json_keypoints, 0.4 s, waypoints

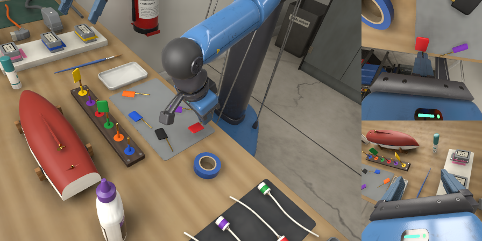R 590 -183 159, 72 28 -64, 36 -93 0, 94. L 521 277 50, -42 5 -91, -13 -99 0, 2. Camera 925 551 523, -53 -46 -71, -72 69 8
{"right": {"points": [504.4, -216.1, 235.7, 569.9, -129.7, 158.9, 610.6, -236.1, 158.4]}, "left": {"points": [572.0, 270.1, 158.7, 520.0, 265.8, 50.1, 522.8, 287.3, 50.1]}}

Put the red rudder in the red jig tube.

{"right": {"points": [504.5, -216.1, 235.5, 569.9, -129.6, 158.7, 610.7, -236.1, 158.2]}, "left": {"points": [557.6, 249.7, 184.8, 539.2, 224.1, 68.5, 546.0, 242.6, 65.1]}}
